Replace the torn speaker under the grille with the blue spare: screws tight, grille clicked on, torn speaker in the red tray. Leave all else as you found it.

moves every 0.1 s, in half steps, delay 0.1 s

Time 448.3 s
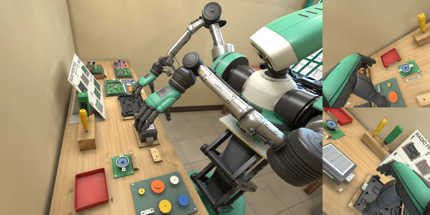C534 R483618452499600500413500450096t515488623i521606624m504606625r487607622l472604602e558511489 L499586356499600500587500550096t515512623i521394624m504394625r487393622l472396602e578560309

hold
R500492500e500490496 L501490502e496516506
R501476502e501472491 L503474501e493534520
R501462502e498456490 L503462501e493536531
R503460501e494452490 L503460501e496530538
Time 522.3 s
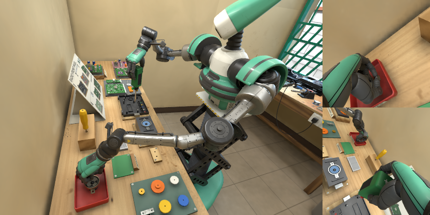C534 R470587449500600500443500418036t515519624i523570625m506570624r490543556l478542551e505580539 L446651342500600500593500537000t517465606i519444608m506457574r490460566l478461560e552588352

Lt500500499i500501499l501500499
Rt505537487 Li500501498m500500498r500500498l501499498
Lt501498499i501503499m500500497r500500497l501500497
L500498500m500500497r500500497
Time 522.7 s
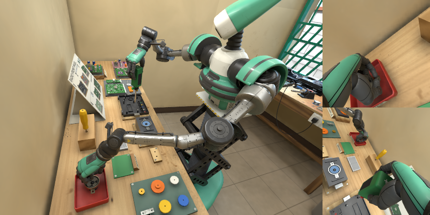C534 R470587449500600500443500418036t515519624i523570625m506570624r490543556l478542551e505580539 L446651342500600500593500537000t517465606i519445607m506457573r490460565l479461559e552588352

L500494500m500500497r500499498l500500498
L502490499i500502499r500499498
L502486499m500499498l500499499
L500482500l500499499
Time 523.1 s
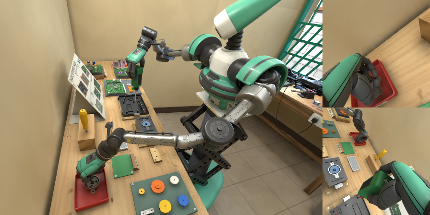C534 R470587449500600500443500418036t516519624i523570625m506570624r490543556l478542551e505580539 L446650342500600500593500537000t518465607i519446608m506457569r490459562l479461556e552588351

L500478500
L502476499
L502484499
hold
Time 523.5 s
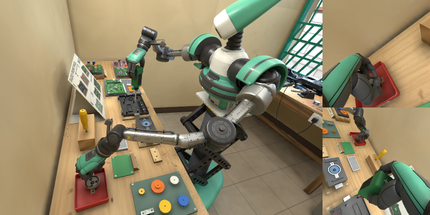C534 R470587449500600500443500418036t516519624i523570625m506570624r490543556l478542551e505580539 L446646342500600500593500537000t518465607i519446608m506456568r490459561l479460555e553587350

L501498502
hold
L501496502
L510486513
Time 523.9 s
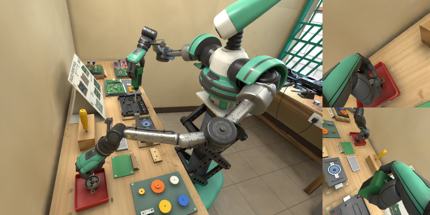C534 R470587449500600500443500418036t516519624i523570625m506570624r490543556l478542551e505580539 L446645342500600500593500537000t518465607i519446608m506456568r490459561l479460555e553587350

L520474528e521494476
L533462543e530492468
L542452556e533494469
L552456567500500500500e532498474
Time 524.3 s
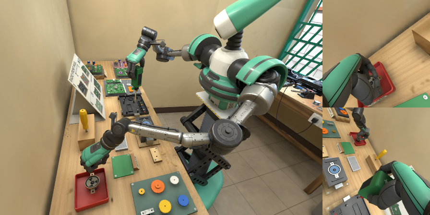C534 R470587449500600500443500418036t516519624i523570625m506570624r490543556l478542551e505580539 L450640348500600500593500537000t518465607i519446608m506456568r490459561l479460555e557586345

L554464573e528500480
Rt503537487m500484494 L558480578500500500500e524506486
L559490580e520510490
L558496582e516512496
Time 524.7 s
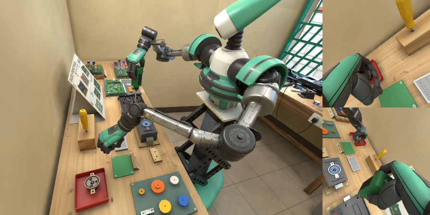C534 R470587449500600500443500418036t516519624i523570625m507570624r490543556l478542551e505580539 L461632363499600499593501537000t518465607i519446608m506456568r490459561l479460555e564586340

L559500582500502500500e511514500
L559500582e508514503
L559502582
L557498580
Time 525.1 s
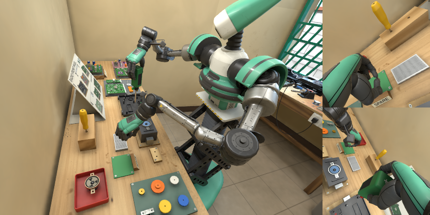C534 R470587449500600500443500418036t516519624i523570625m508570624r490543556l478542551e505580539 L474632381498600499593502536000t518465607i519446608m506456568r490459561l479460555e567589340

L557500580500502500500
L553504576
L546510565
L535512548e491512515
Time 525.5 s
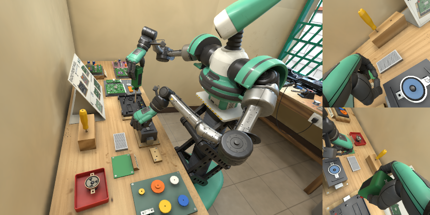C534 R470587449500600500443500418036t516519624i523570625m508570624r490543556l478542551e505580539 L486633399498600499594502535000t518465607i519446608m506456568r490459561l479460555e566593343

L523510530
L510506513
hold
hold
